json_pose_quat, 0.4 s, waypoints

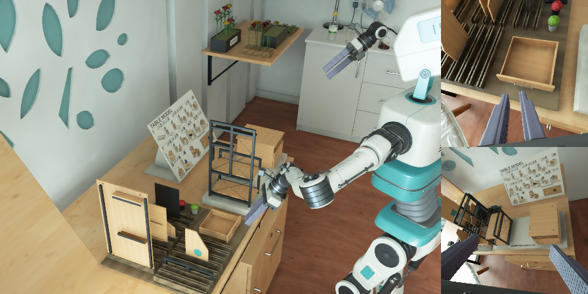R 505 -72 503, 38 65 -66, 35 -76 -55, 128. L 384 495 93, 34 43 -83, 73 -68 -6, 19. Base. Camera -528 1500 1248, 62 -58 -52, -67 -74 2
{"right": {"position": [0.505, -0.072, 0.503], "rotation": [0.331, -0.905, -0.103, -0.246], "gripper": 0.128}, "left": {"position": [0.384, 0.495, 0.093], "rotation": [0.138, -0.883, -0.372, -0.252], "gripper": 0.019}, "base": [0.000, 0.000, 0.000]}

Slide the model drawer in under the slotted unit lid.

{"right": {"position": [0.505, -0.071, 0.503]}, "left": {"position": [0.393, 0.511, 0.087], "rotation": [0.003, -0.808, -0.579, -0.111]}}
